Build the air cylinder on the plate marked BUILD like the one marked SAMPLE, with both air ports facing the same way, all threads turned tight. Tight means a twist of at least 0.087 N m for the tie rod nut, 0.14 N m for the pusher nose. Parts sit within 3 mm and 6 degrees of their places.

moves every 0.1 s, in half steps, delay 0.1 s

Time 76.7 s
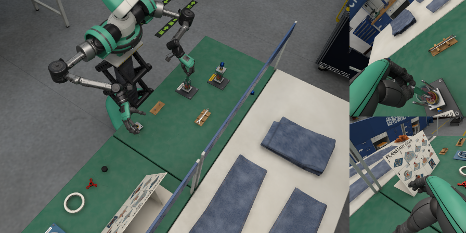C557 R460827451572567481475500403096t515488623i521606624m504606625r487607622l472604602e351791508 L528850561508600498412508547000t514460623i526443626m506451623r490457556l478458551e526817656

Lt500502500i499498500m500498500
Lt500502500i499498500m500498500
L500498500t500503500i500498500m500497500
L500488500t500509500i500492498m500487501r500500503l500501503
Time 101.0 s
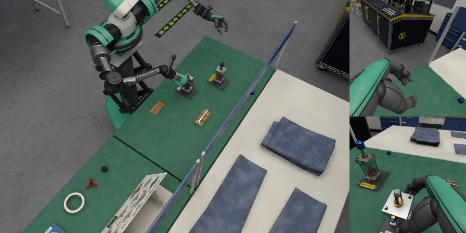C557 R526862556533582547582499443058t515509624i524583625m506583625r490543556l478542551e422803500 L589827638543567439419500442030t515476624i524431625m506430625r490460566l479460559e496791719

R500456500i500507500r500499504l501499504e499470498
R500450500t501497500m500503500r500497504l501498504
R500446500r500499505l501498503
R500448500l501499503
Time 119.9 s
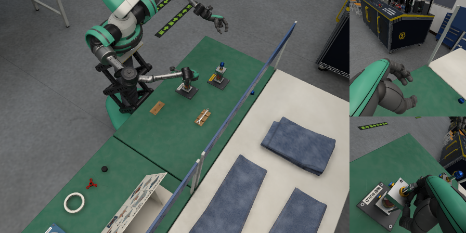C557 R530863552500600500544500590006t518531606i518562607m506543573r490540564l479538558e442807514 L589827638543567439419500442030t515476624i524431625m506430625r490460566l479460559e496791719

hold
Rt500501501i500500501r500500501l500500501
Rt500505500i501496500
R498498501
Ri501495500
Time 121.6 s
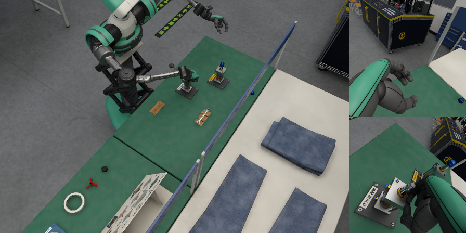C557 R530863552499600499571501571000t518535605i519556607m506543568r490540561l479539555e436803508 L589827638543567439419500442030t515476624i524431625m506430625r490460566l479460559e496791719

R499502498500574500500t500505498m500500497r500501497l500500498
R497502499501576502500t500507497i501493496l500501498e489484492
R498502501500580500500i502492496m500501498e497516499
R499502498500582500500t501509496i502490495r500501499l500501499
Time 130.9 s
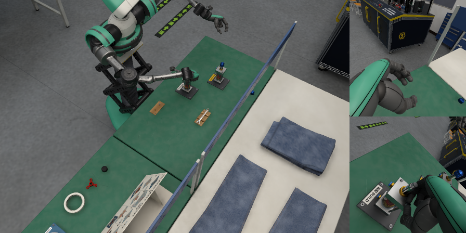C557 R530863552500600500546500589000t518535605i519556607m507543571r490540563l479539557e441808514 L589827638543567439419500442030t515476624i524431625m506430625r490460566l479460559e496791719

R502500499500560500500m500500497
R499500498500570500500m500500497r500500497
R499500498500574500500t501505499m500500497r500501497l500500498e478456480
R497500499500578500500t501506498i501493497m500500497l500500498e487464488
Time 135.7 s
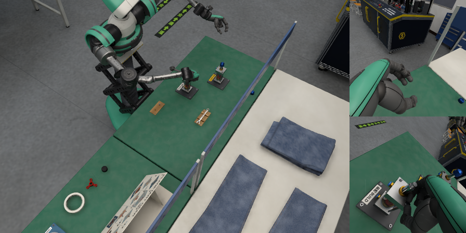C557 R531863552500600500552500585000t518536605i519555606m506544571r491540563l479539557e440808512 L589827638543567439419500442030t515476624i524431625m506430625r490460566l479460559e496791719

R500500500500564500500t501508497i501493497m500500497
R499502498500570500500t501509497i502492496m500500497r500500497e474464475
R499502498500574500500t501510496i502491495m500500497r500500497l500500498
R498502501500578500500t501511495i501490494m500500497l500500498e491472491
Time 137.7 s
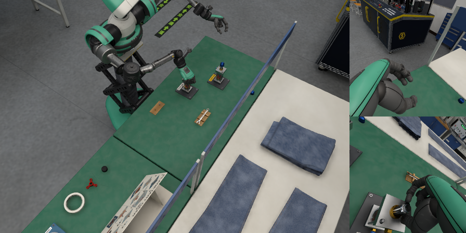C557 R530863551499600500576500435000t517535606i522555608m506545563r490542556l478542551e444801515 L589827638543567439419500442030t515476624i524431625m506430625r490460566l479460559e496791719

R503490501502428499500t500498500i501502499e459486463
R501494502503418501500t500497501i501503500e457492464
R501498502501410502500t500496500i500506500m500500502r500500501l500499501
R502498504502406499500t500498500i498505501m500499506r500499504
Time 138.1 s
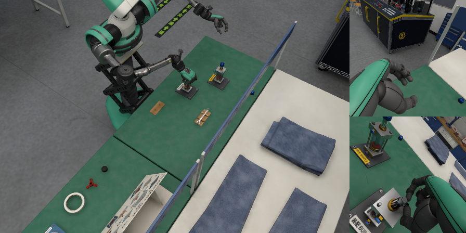C557 R530861552499600499599501489005t517532606i522559607m506545563r490542556l478541551e436799508 L589827638543567439419500442030t515476624i524431625m506430625r490460566l479460559e496791719

R503498501502412499500i497504501m500498507l500499504e479496486
R502498499502418499500m500499507r500499507l500499503
R503498501502420499500i497501500m500500505l501499506
R502504504503418501500m500501504
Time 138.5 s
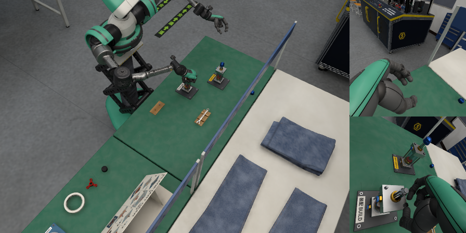C557 R531861552500600499586501550006t517531606i519562608m506543572r491540563l478540555e434802507 L589827638543567439419500442030t515476624i524431625m506430625r490460566l479460559e496791719

R501506502502418499500r500500502l501499504
R500508500502424499500r500500502l500500502
R500508500500440500500e534516532
R499506503500468500500l500500501e521502519
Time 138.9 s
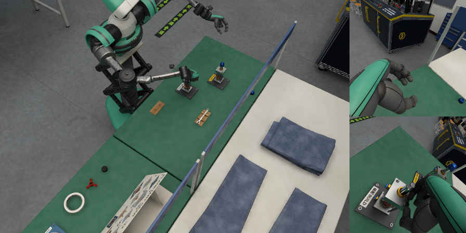C557 R531863552500600500552500585007t517531606i518563608m506544574r491540565l479539559e439808511 L589827638543567440419500442030t515476624i524431625m506430625r490460566l479460559e496791719

hold
R499500498
hold
hold
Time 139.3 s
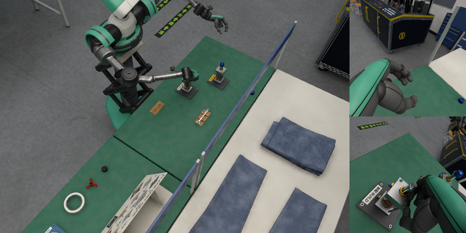C557 R531863552500600500545500590007t517531606i518563608m506544574r490540566l479539560e442808514 L589827638543567439419500442030t515476624i524431625m506430625r490460566l479460559e496791719

R500498500499516498500
R499498498499530498500
R497498499500524500500
hold
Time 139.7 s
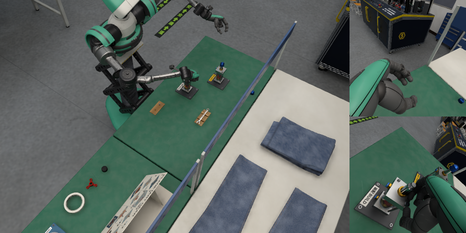C557 R531863552500600500556500583007t517531606i518563608m506544574r490540566l479539560e440808512 L589827638543567439419500442030t515476624i524431625m506430625r490460566l479460559e496791719

hold
hold
Rt500505500i500495500
hold
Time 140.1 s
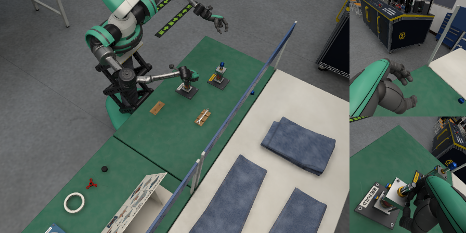C557 R531863552500600500558500582006t517532606i518562608m506544574r490540566l479539560e439808511 L589827638543567439419500442030t515476624i524431625m506430625r490460566l479460559e496791719

Ri500495500
Rt501497500i501495500
Ri501495500
Rt501502498i501496497m500500499r500500499l500500499
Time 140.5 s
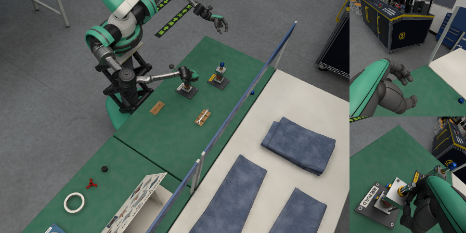C557 R531863552500600500557500582003t518532606i519557609m506544574r490540566l479539560e439808511 L589827638543567439419500442030t515476624i524431625m506430625r490460566l479460559e496791719

Rt500509497i501493495m500500497r500500497l500500497
Rt501513494i502490493l501500497
R499500498500512500500t501511495m500500497r500500497
R499500498500532500500t501511495i502489494m500500497r500500497l501501497
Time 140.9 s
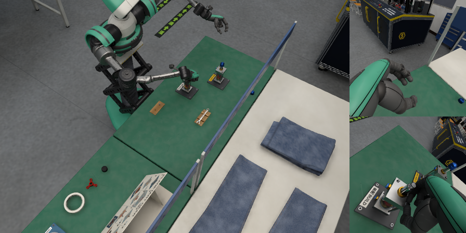C557 R531863552500600500558500581000t518535605i520555607m506544571r491540563l479539557e439808511 L589827638543567439419500442030t515476624i524431625m506430625r490460566l479460559e496791719

R501500497500550500500t501509496i501491495m500500497
R501502497500560500500t501510495i500490494m500500497r500500497
R500502496500566500500t501511495i500490494m500500497r499500497l500500498e484458486
R501502497500572500500t502512495i498490495m500500497l500500498
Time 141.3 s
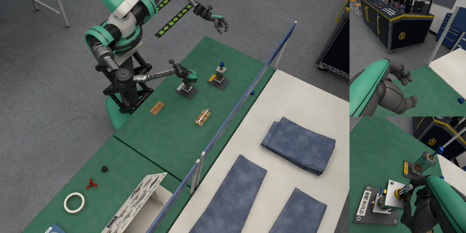C557 R530863552500600500588500548000t517537605i525552606m507544567r490540560l479540554e434801507 L589826638543567439419500442030t515476624i524431625m506430625r490460566l479460559e496791719

R499500498500576500500m500500497r500501497l500500498
R500502496498580501500
R501502488498580501500t501510495i502489493m500501498l500501499
R498502487500578500500t500511494i502488492m500501498r499501499
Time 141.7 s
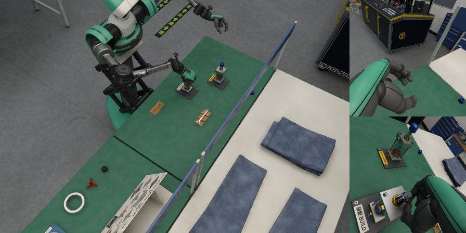C557 R530863553500600500600500500000t519538605i519553607m507544564r491541557l479540552e435797507 L589827638543567439419500442030t515476624i524431625m506430625r490460566l479460559e496791719

R498502487500576500500
R495502487498572501500e535500529
R495502485498566501500i501490493r500502499l500501499e532498528
R495502485498560501500t501511495i501490494e531504529
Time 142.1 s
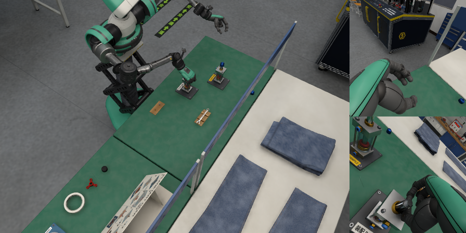C557 R530863553501600500583500445000t517539605i521550607m507545563r490542556l478541551e443797514 L589827638543567439419500442030t515476624i524431625m506430625r490460566l479460559e496791719

R494502483499546503500e523506522
R494502483499524503500
Rt504507496i501494495m500500501r500500501l500500501
Rt504504498i500497497m500500502r500499502l501499502
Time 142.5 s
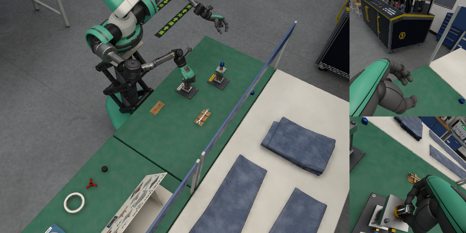C557 R530863554500600500572500430000t514539605i520550608m507545563r490543556l478542551e447797517 L590827638543567439419500442030t515476624i524431625m506430625r490460566l479460559e496791719

Rt504503499i500499498m500499504r500499503l501499503
Rt503502499i500500498r500498502l501499502
R491502482t503498500i499505499m500499505r500499504l501498503
R492498484498490501500t503494502i499510500m500500505r500499504l501498503
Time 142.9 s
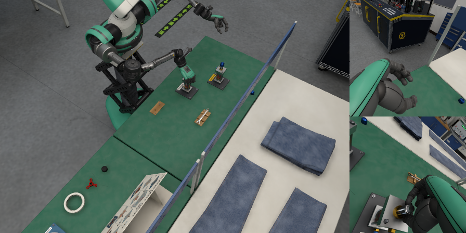C557 R530863553500600500571500430000t515539605i519551608m507544566r490542559l479541553e447797517 L590827638543567439419500442030t515476624i524431625m506430625r490460566l479460559e496791719

R493492486500462500500t503493503i499511500m500500503l500499503
R495490489501438502500t502493503i499509500m500500502r500500502
R499492498501422502500t500496501m500500502r500500502l500500502e456492462
R502496504500414500500t500499499i500501500m500500504r500500502e459492467
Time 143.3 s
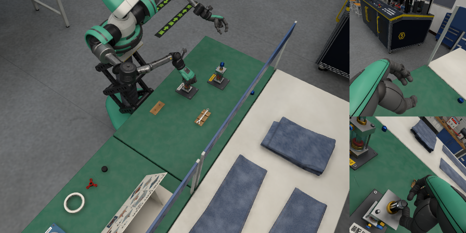C557 R530861551499600500593501464008t518531608i518563608m507544571r490541563l478539557e439796511 L589826637543567439419500442030t515476624i524431625m506430625r490460566l479460559e496791719

R503498505503408501500r500500502l500500502
R504500503503408501500i500499500r500500502l500500502e476496483
R502500499502416499500
R502498499502422499500r500499501
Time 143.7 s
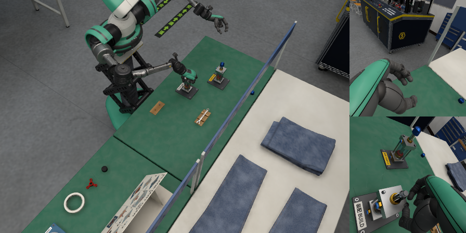C557 R530861552499600499596501530008t518531607i518563608m507544574r490541565l478539559e434796507 L589827638543567439419500442030t515476624i524431625m506430625r490460566l479460559e496791719

R501500502502422499500
R501502502502422499500
R500506500502424499500
R501510502502428499500
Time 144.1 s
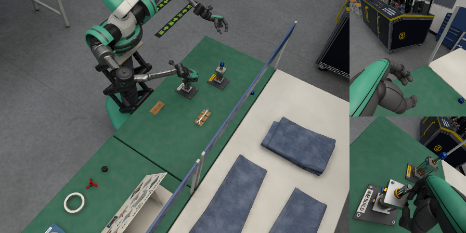C557 R530862552500600500564500577007t518531607i518563608m507544574r490540566l478539560e437805510 L589827638543567440419500442030t515476624i524431625m506430625r490460566l479460559e496791719

R500508500500448500500
R500504500500476500500e516500514
hold
hold
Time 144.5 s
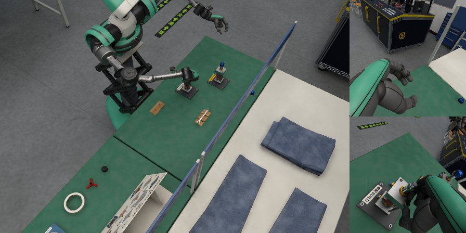C557 R531863552500600500544500590007t518531607i518563608m507544574r490540566l478539560e442807514 L589827638543567439419500442030t515476624i524431625m506430625r490460566l479460559e496791719

hold
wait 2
Rt499504500i500496500
Rt499505500i500495500
Ri501495500
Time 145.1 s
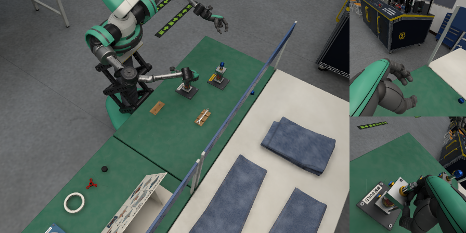C557 R531863552500600500545500589005t518533607i518561608m507544574r490540566l478539560e442807514 L589827638543567439419500442030t515476624i524431625m506430625r490460566l479460559e496791719

Ri501495500
Rt501497500i501495500
Rt501500498i501497498
Rt501506495i501493495m500500497r500500498l501500498
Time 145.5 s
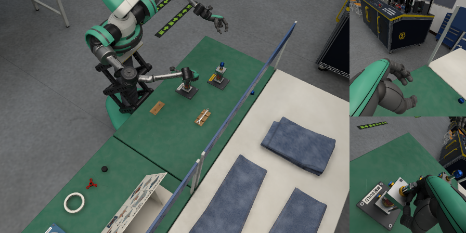C557 R531863552500600500545500589002t518534607i519557609m507544574r490540566l478539560e442807514 L589827638543567439419500442030t515476624i524431625m506430625r490460566l479460559e496791719

Rt501511493i502490492r500500497
R497500499500506500500t501508496i502492495m500500497l501501497
R500498500500528500500t501509496i502490495m500500497r500500497l501500497
R500498500500550500500t501509496i501489495m500500497r500500497
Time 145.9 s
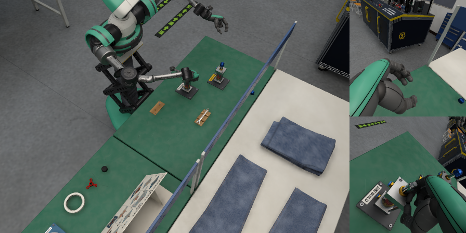C557 R531863552500600500549500587000t518536605i521555607m507544571r490540563l479539557e441807513 L589827638543567439419500442030t515476624i524431625m506430625r490460566l479460559e496791719

R497500499500562500500t501510496m500500497r500500497l500500498
R497500499500568500500t502511495i500489494m500500497r500500497l500500498
R499500498500572500500m500500497l500500498e483450484
R497502499500576500500m500500497r500501497l500501498e491460491
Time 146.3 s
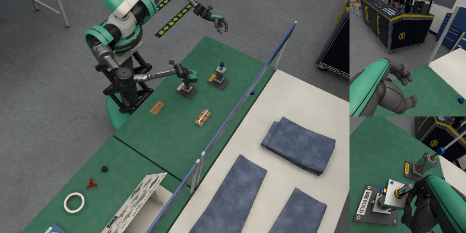C557 R531863552500600500587501550000t517536605i519555607m507544567r490540559l479539554e435799507 L589827638543567439419500442030t515476624i524431625m506430625r490460566l479460559e496791719

R497502499500578500500e493500495
R497500499500582500500m500501497l500501498e504520503
R496500497500584500500
R496502497498584501500r499501499l500501499
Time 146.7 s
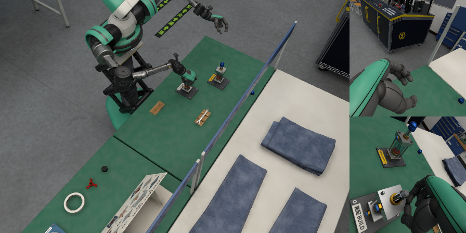C557 R530863552500600500600500492000t517536605i519555607m507545563r491541557l479541552e435800508 L589827638543567439419500442030t515476624i524431625m506430625r490460566l479460559e496791719

R496502497498580501500
R497502499499574498500
R497502499499566498500r500502499e537502533
R496502497500558500500
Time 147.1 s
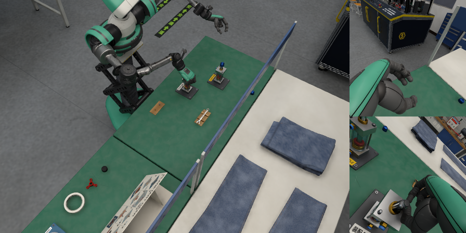C557 R530863551500600500584500445000t518536605i519555607m507545563r490542556l478541551e441801512 L589827638543567439419500442030t515476624i524431625m506430625r490460566l479460559e496791719

R497502499499536503500
hold
R499502498500502500500
hold
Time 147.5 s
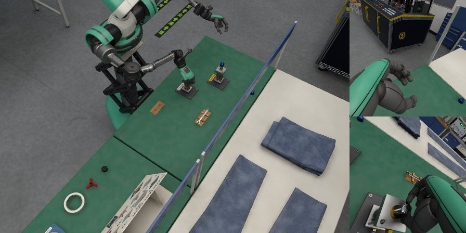C557 R529863551500600500570500428000t518536605i519554607m507545563r490543556l478541551e446801517 L589827638543567439419500442030t515476624i524431625m506430625r490460566l479460559e496791719

hold
R499498498t501509496i502491495
R499496498501494502500t501503498i501496498
R500492500501472502500t500499500i500501500
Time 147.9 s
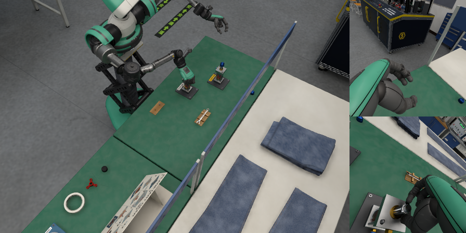C557 R529863551500600500570500429000t518536606i519555608m507545563r490543556l478541551e446801517 L589827638543567439419500442030t515476624i524431625m506430625r490460566l479460559e496791719

R501490502500446500500e468488469
R501488502502426499500t499498500i499502500e459486463
R501492502503416501500t500497501i500502500e454494463
R502496504503410501500t500496500i499504499e460498469
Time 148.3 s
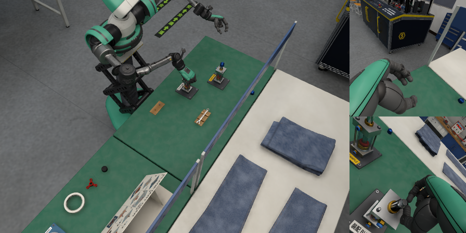C557 R530861551499600499596501472003t518533606i518557608m507545563r490543556l478541551e438799510 L589826638543567439419500442030t515476624i524431625m506430625r490460566l479460559e496791719

R502500504502406499500t500498500i499505500m500499504r500499502l500499502
R503498501502410499500m500499506r500498506l500499503e482498487
R504498500502416499500m500500506r500499504
R504498500502420499500i500501500m499500506r500497504l501499505
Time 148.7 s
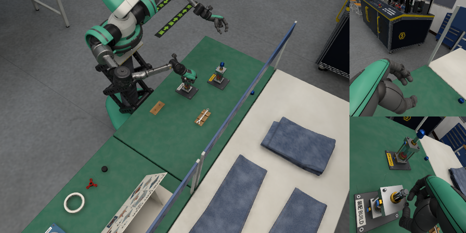C557 R530861552499600499595502530007t518531606i518562608m507544567r490541560l478540554e434799507 L589827638543567439419500442030t515476624i524431625m506430625r490460566l479460559e496791719

R501502502502418499500m499500506r500498504
R501506502502418499500m500500502l501499504
R501510502502426499500m500500502l500500502
R501508502502442499500m500500502r500500502e533516530
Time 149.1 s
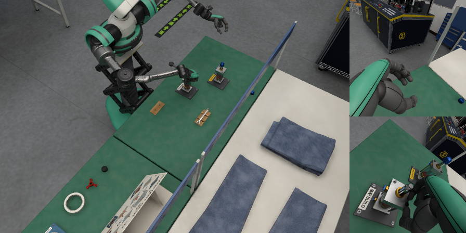C557 R531863552500600499557501582007t518531606i518563608m506544572r490539564l479539559e439808511 L589827638543567440419500442030t515476624i524431625m506430625r490460566l479460559e496791719

R500504500502468499500m500500502r500501501l500500501
Rr500501501
Rr500501501
hold
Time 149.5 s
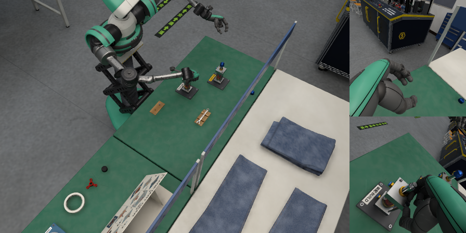C557 R531863552500600500545500589007t518531606i518563608m506544574r490540565l479539559e442808514 L589827638543567439419500442030t515476624i524431625m506430625r490460566l479460559e496791719

hold
Rt500501500i500498500
Rt500505500i501495500
hold
Ri501495500
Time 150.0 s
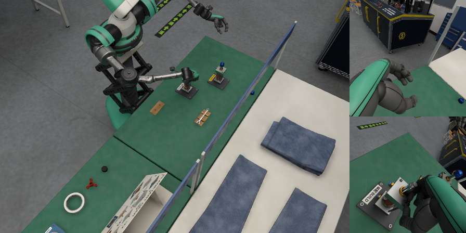C557 R531863552500600500545500589003t518533606i518560608m506544574r490540566l479539559e442808514 L589827638543567439419500442030t515476624i524431625m506430625r490460566l479460559e496791719

Rt500497500i500495500
Rt500498499i500499499
Rt501504498i501495497m500500498r500500498l500500499
Rt501507497i501494496m500500497r500500497l501500497
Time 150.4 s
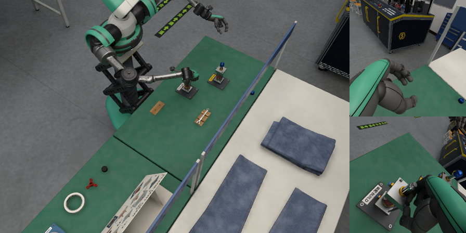C557 R531863552500600500545500589002t518533606i519557608m506544574r490540566l479539559e442808514 L589827638543567439419500442030t515476624i524431625m506430625r490460566l479460559e496791719

Rt500504498i500496497m500500497
R499500498498518501500t500504499i500495498m500500497r500500497
R500500500498542501500i501495498m500500497r500500497l501500498
R499500498500558500500m500500497l500500498
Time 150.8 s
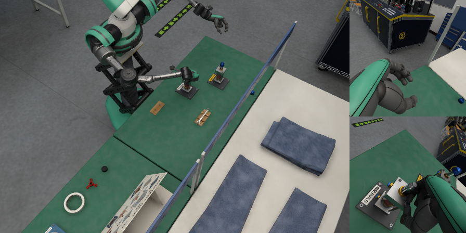C557 R531863552499600499558501582000t518535605i519555607m506544570r490540562l479539556e439807511 L589827638543567439419500442030t515476624i524431625m506430625r490460566l479460559e496791719

R499502498500566500500m500500497r500500497l500500498
R499502498500574500500t501506498i501494497m500500497l500500498e476458479
R497502499500578500500t501507497i501493496m500500497r500501497l500501498
R497502499500580500500t501509496i501492495m500500497l500501498e492484493
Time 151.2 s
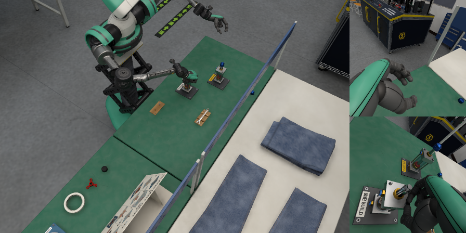C557 R531863552499600499591501541000t518536605i519555607m507544566r490540559l479540554e434800507 L589826638543567439419500442030t515476624i524431625m506430625r490460566l479460559e496791719

R497502499500584500500t501510495i502490494m500500497l500501498
R496500497500586500500i502489494m500501498r499501498
R496500497499584498500t502510495l500501499
R496500497497582499500m500501499l500501499
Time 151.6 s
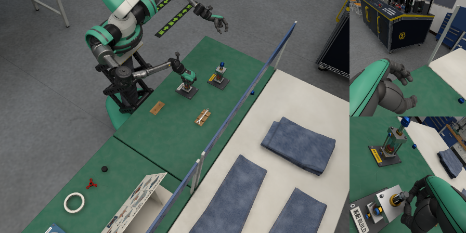C557 R530863551500600500598500480000t517536605i522555607m507545563r490541557l478541552e436800508 L589827638543567439419500442030t515476624i524431625m506430625r490460566l479460559e496791719

R497500499498576501500r500502499
R497502499500568500500e540502536
R497502499500560500500
R497502499498542501500
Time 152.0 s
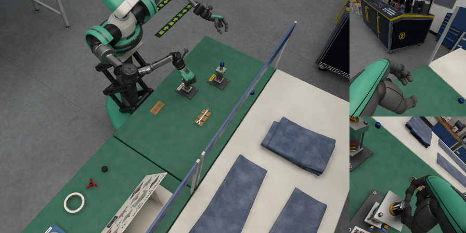C557 R530863551500600500579500438000t517536605i522554607m507545563r490543556l478542551e442801513 L589826638543567439419500442030t515476624i524431625m506430625r490460566l479460559e496791719

hold
hold
hold
R499498498t502507497i498493496
R499496498501494502500t500502499i499498499
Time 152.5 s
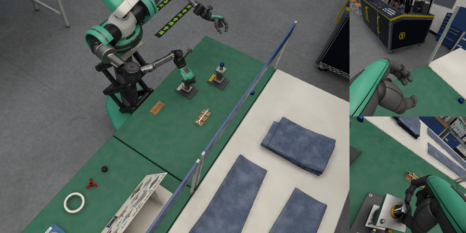C557 R529863551500600500570500429000t517536605i522554607m507545563r490543556l478542551e446801517 L589827638543567439419500442030t515476624i524431625m506430625r490460566l479460559e496791719

R500492500501472502500t500499500i501500500
R500490500502446499500t499499500i502501500
R503490501502426499500t499498500i501501499e459488463
R502492504503416501500t500497500i501503500e460490466
